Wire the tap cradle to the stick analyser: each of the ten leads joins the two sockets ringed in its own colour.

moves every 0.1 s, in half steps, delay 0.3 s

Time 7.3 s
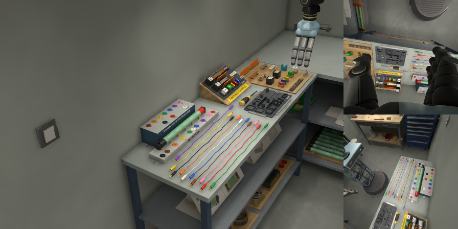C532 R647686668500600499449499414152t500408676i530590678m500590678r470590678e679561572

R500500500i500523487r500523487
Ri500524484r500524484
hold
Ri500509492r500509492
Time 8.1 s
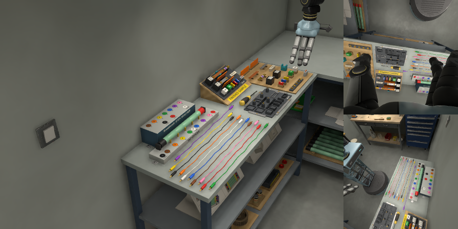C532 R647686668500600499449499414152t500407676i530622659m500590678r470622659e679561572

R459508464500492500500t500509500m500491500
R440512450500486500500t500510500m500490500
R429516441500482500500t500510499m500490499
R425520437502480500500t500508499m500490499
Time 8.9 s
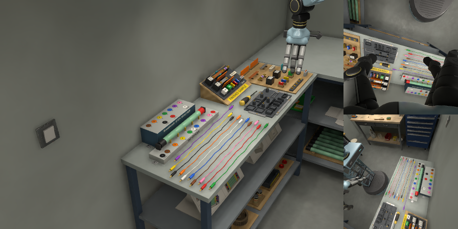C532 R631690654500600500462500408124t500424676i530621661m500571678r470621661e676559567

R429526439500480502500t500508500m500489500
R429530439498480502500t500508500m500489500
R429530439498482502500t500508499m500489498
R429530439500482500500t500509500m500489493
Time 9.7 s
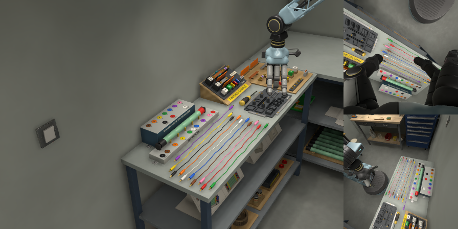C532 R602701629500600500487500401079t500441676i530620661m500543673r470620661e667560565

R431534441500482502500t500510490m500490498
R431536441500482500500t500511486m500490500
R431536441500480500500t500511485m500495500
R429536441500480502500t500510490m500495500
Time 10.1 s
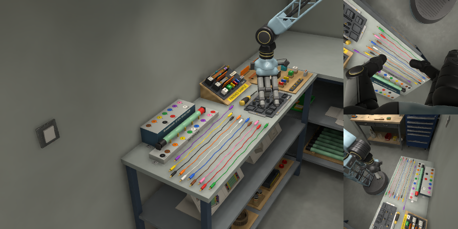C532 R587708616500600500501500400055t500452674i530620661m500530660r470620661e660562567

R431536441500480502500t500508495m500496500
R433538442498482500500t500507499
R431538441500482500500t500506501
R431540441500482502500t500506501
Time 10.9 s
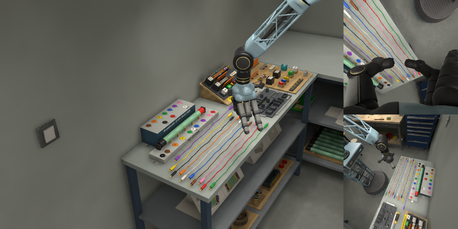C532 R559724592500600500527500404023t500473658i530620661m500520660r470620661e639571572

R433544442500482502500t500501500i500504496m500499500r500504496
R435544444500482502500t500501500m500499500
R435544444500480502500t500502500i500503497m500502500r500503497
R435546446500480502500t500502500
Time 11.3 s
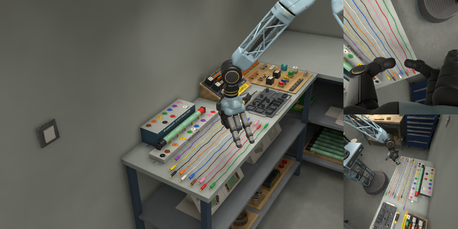C532 R546733581501600500540500408019t500476658i530620661m500518660r470620661e627578574

R435548444500480502500i500503497r500503497
R437550446500482500500i500503497r500503497
R439552446500482500500i500503497r500503497
R440556448500482502500i500503497r500503497
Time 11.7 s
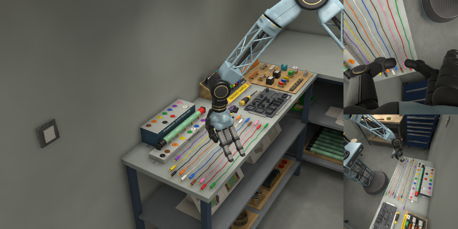C532 R533742569500600500553500415018t500477658i530618663m500519660r470618663e613587573

R446552453500482502500i500504496r500504496
R459546464500486502500
R472538475500492502500i500506495r500506495
R487528489
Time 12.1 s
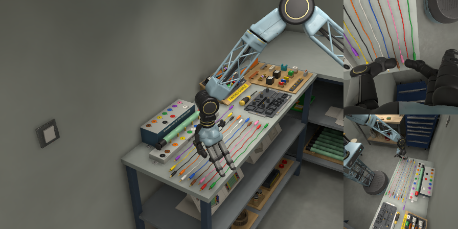C532 R520753559501600500563500422018t500478658i530616665m500520660r470616665e600598571

R494516495
Ri500505496r500505496
Ri500505496r500505496
Ri500505496r500505496
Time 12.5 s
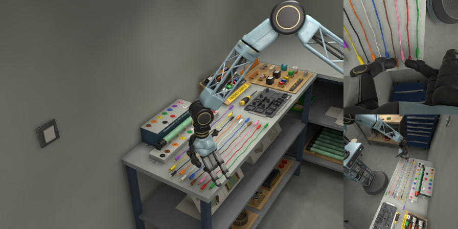C532 R515760554500600500567500426018t500478658i530618663m500520660r470618663e593606569

Ri500504496r500504496
hold
hold
R500516496
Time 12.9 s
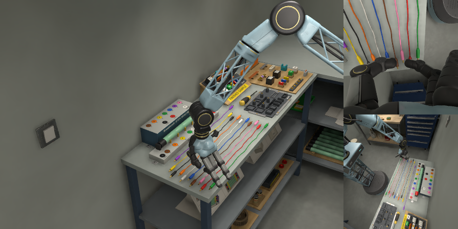C532 R515761554500600500567500426018t500478658i530622659m500520660r470622659e593607569

R501534492
R501550490
R501552492
R502546496
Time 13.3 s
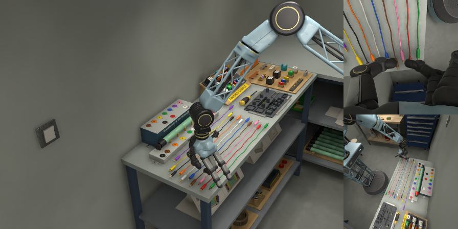C532 R515763553500600500567500426018t500478658i530624657m500520660r470624657e592607569

R500536500
R500522500
R500512500
hold
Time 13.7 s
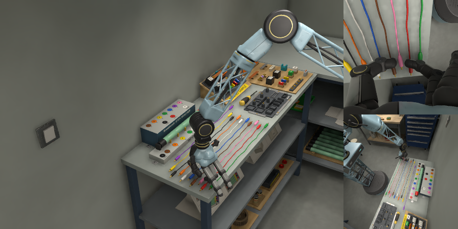C532 R515772552500600500567500426018t500478658i530624657m500520660r470624657e588613568

hold
R500498500t500502500m500499501
R500496500t500505500m500496501
R500496500
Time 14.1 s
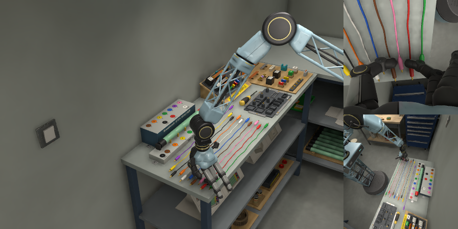C532 R515775552500600500567500426017t500478658i530624657m500519659r470624657e586615568

Rt500504500m500495500
Rt500504500m500495500
Rm500495500
Rt500504500m500495500
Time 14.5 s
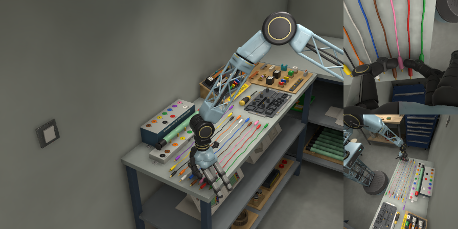C532 R515774552500600500567500426010t500482658i530624657m500516660r470624657e586615568

Rt500502498i500499501m500494497r500499501
Rt500510494i500495505m500483490r500495505
R500498500t500517489i500493506m500473481r500493506
R500490500t500519487i500493506m500471478r500493506
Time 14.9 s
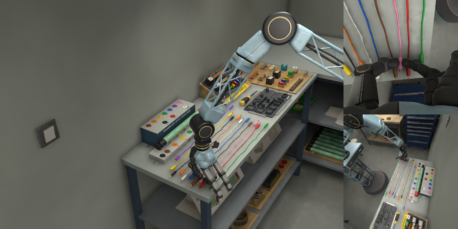C532 R515774552500600500567500426004t500485659i530624657m500512661r470624657e587615568

R500480500i500492506r500492506
R502466500i500492506m500471479r500492506
R502456500t500520486i500492506r500492506
R500466500i500492505r500492505
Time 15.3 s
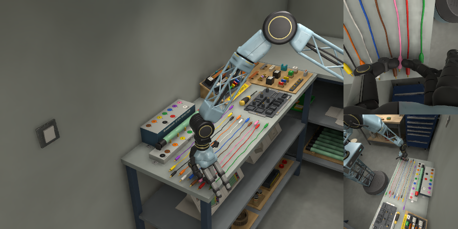C532 R515773552500600500567500426003t500484659i530617663m500511660r470617663e587614568

Ri500493504r500493504
R500500500
Ri500494503r500494503
Ri500494503r500494503
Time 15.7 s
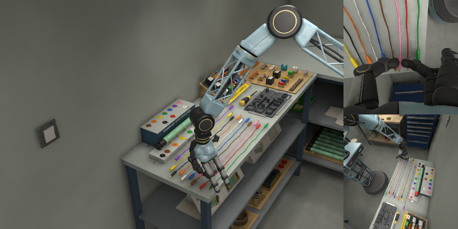C532 R515766552500600500567500426003t500484659i530607670m500511660r470607670e590609568

Ri500494503r500494503
Ri500495502r500495502
hold
R503484510502494500500i500497501r500497501
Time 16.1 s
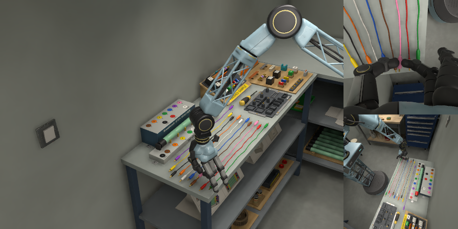C532 R515766552500600500567500426003t500484659i530600674m500511660r470600674e590610568

R504464526506484501500
R509448557514472503500e531456493
R514446586522460504500e537448491
R518452606530454505500e535452491
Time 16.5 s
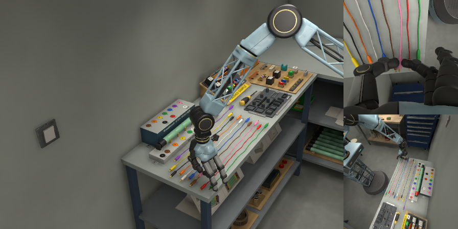C532 R515764554500600501569501428003t500484659i530595676m500511660r470595676e591609568

R520460614534454503500e529458487
R520468616536456501500
R518472616540458500500
R520476616544462500500
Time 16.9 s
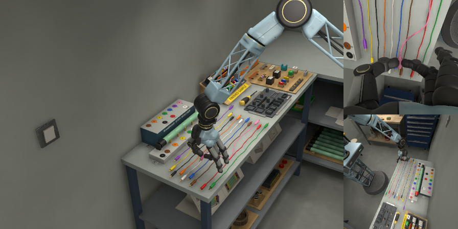C532 R518754572494599516586513451003t500484659i530595676m500511660r470595676e597600568

R518480614546464498500
R518484608544470498500
R517488600542476498500
R516490594542480498500
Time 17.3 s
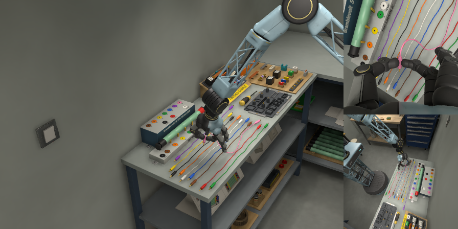C532 R521749596486591539596522483003t500484659i530595676m500511660r470595676e601593562

R516492590544482498500e465526463
R514494594544484498500
R517498602548486498500
R518500610554486499500
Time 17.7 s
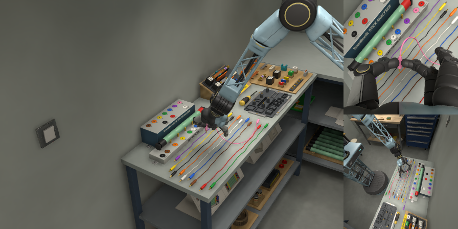C532 R525746617479577561597522507003t500484659i530595676m500511660r470595676e596594552

R518506616558488499500
R517510620558490501500e441600529
R516514616556492501500e445612547
R516518606552494503500e449618550
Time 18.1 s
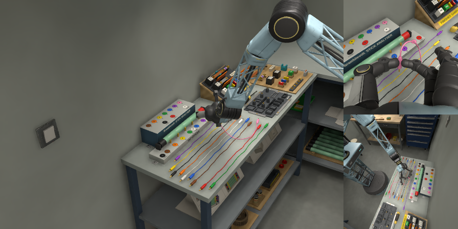C532 R528745639472553580596515524003t500484659i530595676m500511660r470595676e589602551

R513522596548496504500e452624542
R513528581542498504500
R508534561534498503500
R507532537
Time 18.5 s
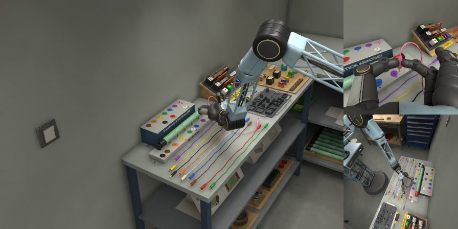C532 R531747662468521592595504532003t500484659i530595676m500511660r470595676e579622559

R504526518508500503500
R501514506
hold
hold
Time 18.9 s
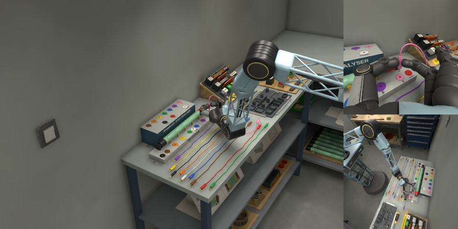C532 R532752673467503594594500533003t500484659i530595676m500511660r470595676e572643564

hold
hold
R500502502
R502512504
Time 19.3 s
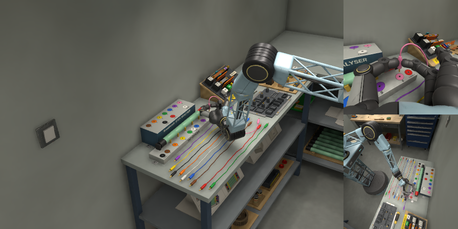C532 R532753673467503594594500533003t500484659i530595676m500511660r470595676e571645564

R503522506
R501528506
R500522504
R500516500e499514508
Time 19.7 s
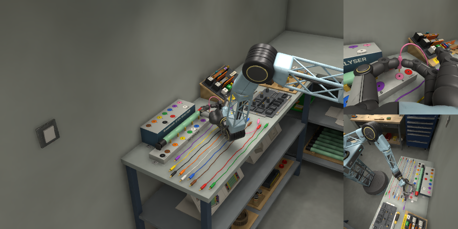C532 R533755674467503594594500533003t500484659i530595676m500511660r470595676e571646565

R500512498
R500508500
R500506500
hold
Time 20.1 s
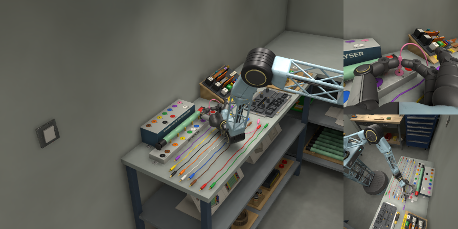C532 R533759674467503594594500533003t500484659i530595676m500511660r470595676e571651566

hold
hold
R500506500
R500512500
R500520500
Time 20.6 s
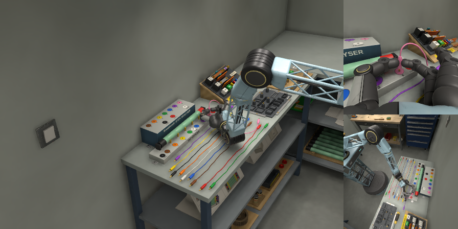C532 R533760675467503594594500533003t500484659i530595676m500511660r470595676e571652566

R500524500
R500522498
R502522498
R502522498
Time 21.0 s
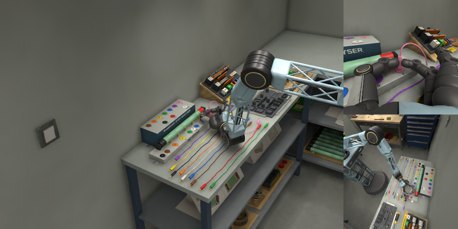C532 R533762675467502594594500533003t500485659i530595676m500511660r470595676e570654566

R502512500t500520486m500470477
hold
hold
hold
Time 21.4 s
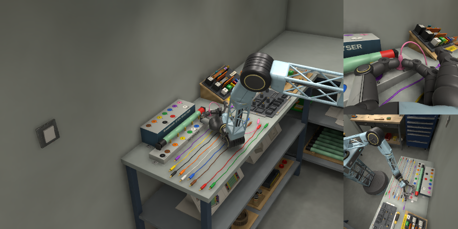C532 R532764674467502594594500533003t500485659i530595676m500511661r470595676e570656567

R502502500
R502498500
R502496500
hold
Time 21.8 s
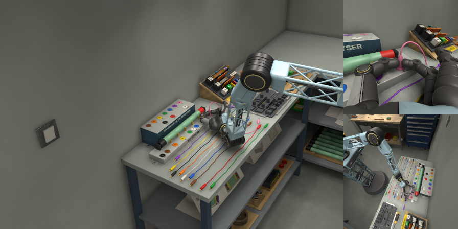C532 R532764674467503594594500533003t500485659i530595676m500511661r470595676e570656567

hold
R502498500t500517488i500502499m500472480r500502499
Rt500508493i500513493m500485489r500513493
R502500500t500497499i500521488m500501497r500521488
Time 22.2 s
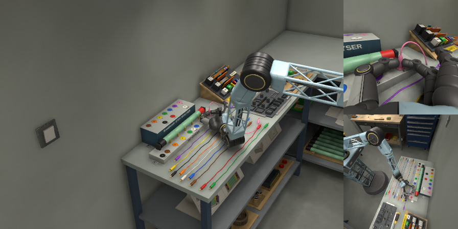C532 R532764674467503594594500533003t500485659i530595676m500511661r470595676e570655566

Rt500493500i500523486m500508499r500523486
Rt500493500i500518487m500509499r500520485
R502502496r500514488
R505502488t500498499m500503500
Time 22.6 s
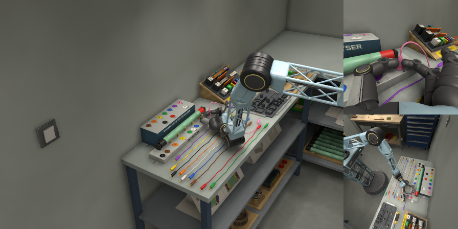C532 R533764675467503594594500533005t500484658i530611667m500512660r470611668e570656566

R508500481r500506494e500492496
R511488471t500501500m500499500e501482492
R513476467498500504500
R513460471488500517500r500499502
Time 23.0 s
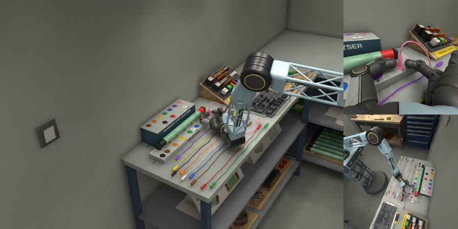C532 R533764673467503594594499533018t500478658i530624657m500520660r470627655e570655566

R512448481475502530500r500496504
R513442487462506543500e541390514
R519442490455508550500
R523444486451512556500r500502498
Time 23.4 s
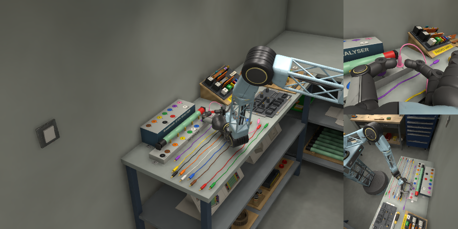C532 R536758667466505594594508533017t500479658i530624657m500519660r470629652e571648564

R533444489447516557500
R537446489447518557500
R541450490447522555500r500503497
R545456492447526553500
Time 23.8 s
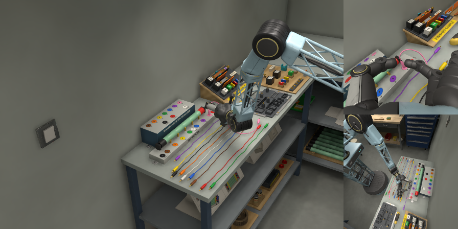C532 R539747664468523592585549518017t500479658i530624657m500519660r470623659e581625568

R549458492447530553500e609406542
R555464493447532551500
R557468495447536549500
R559476495448540545500
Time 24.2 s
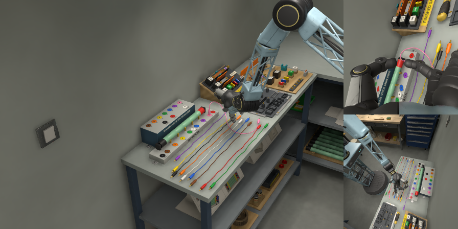C532 R548738662469543585559579481017t500479658i530624657m500519660r470623659e600602576

R559480495450542544500
R560488497450546542500
R562494500450550542500
R562502500450552538500
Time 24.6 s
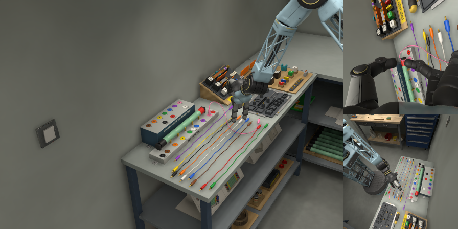C532 R559732660472561574520579442016t500479658i530625657m500519660r470623659e621587582

R562508500453554534500
R554512501457552528500
R546516500464548523500
R538518501468542519500
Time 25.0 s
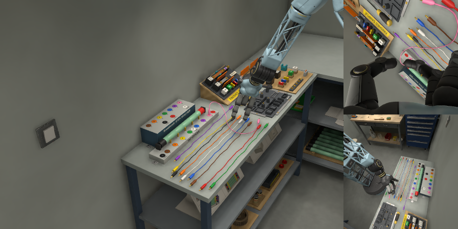C532 R572732659476577559475554420016t500479658i530625657m500519660r470623659e636579585

R532518501472538516500e509502509
R526520502477534512500e525508530
R526522502477532510500e538512544
R526522500477534510500e544514550
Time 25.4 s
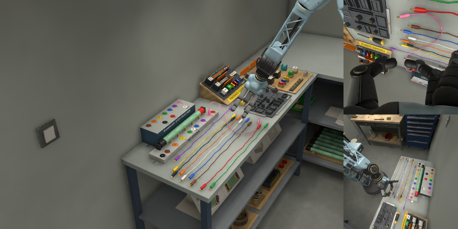C532 R581735659480586546442527423016t500479658i530625657m500519660r470623659e641577585

R526528500475540512500e551522559
R526536500471548511500
R528544505467556511500
R526550504465564509500
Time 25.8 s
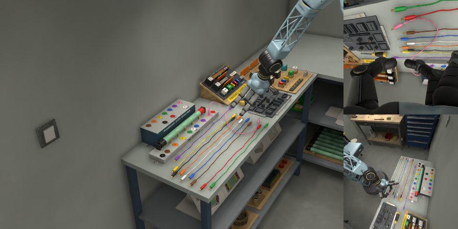C532 R586739659483592537423511437016t500479658i530625657m500519660r470623659e647579592

R522558502463568507500
R518562504464570503500
R514556503466566499500
R508546503474554498500
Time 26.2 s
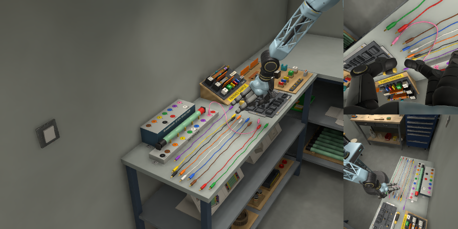C532 R592749659489597521404495473016t500479658i530625657m500519660r470623659e657586606

R502538500482538498500
R502536500492518499500
R502528500498506500500
R502514500
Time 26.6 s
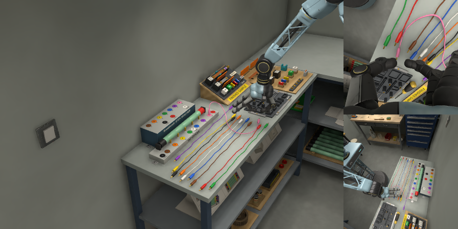C532 R594759659494600503402494517016t500479658i530625657m500519660r470623659e659598618

R500502500
hold
hold
hold
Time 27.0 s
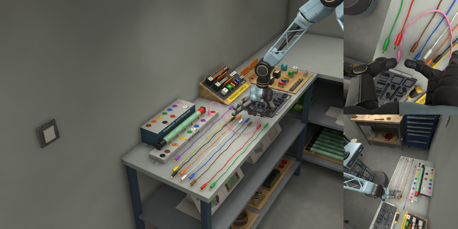C532 R594764659495600501403495523016t500479658i530625657m500519660r470623659e658603621

R500512498500502500500
R498526498500504500500
R498538500500506500500
R500540500500506500500
R502534500
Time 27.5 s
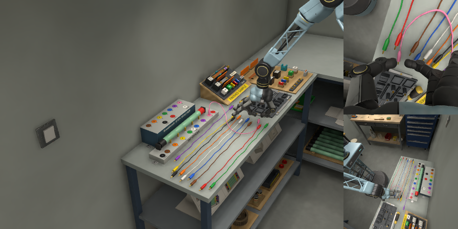C532 R594765659495600501403494523016t500479658i530625657m500519660r470623659e657603622

R500526500
R498516498
R498508500
R500502500
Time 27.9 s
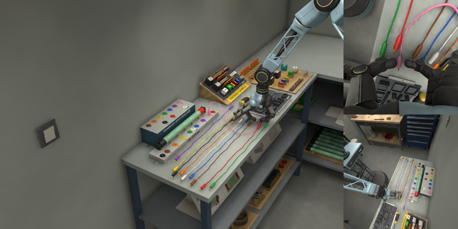C532 R594773659495600501404495527016t500479658i530625657m500519660r470623659e654607624

hold
hold
hold
R500502500
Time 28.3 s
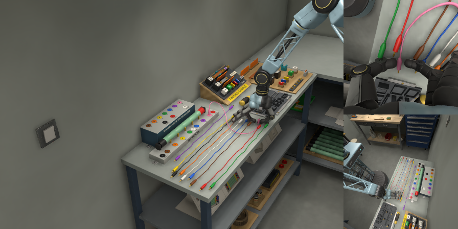C532 R594775659495600501404495526016t500479658i530625657m500519660r470623659e652609624

R500504500
hold
Rr500502498
Rm500501501
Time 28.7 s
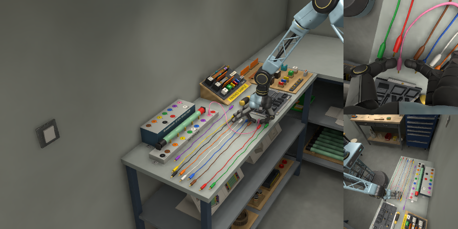C532 R594775659495600501404494526016t500479658i530625657m500519660r470623659e652609624

Rr500503497
hold
hold
Rr500504496
